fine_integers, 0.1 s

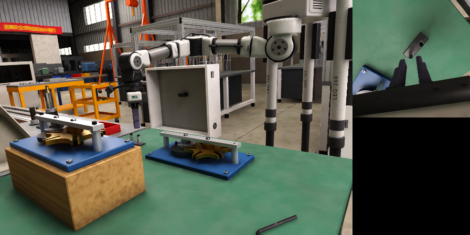R 793 -174 879, 1 0 -100, -28 -96 0, 22. Base. Camera 1079 691 1091, -45 -87 -22, -88 47 -7
79350,-17372,87869,-31091,4466,-160,2248,0,0,0

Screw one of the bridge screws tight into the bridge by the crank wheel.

79131,-17086,85669,-31093,4481,-161,2248,-22,3,1
